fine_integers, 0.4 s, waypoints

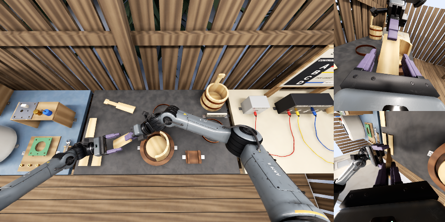R 375 204 1004, -22 78 -58, 14 -56 -81, 13. L 359 265 971, 26 -96 -6, -97 -26 1, 72. Base. Head 0 66. Camera 219 0 1705, 41 0 -91, 0 -100 0
37483,20379,100367,-21765,-2840,1622,1252,35920,26524,97140,14493,-11044,13639,7175,0,0,0,-7,11521

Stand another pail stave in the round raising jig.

35309,17178,101390,-23333,-5429,1439,0,34134,31929,95895,16635,-9920,13917,6675,1,15,0,-1,11522
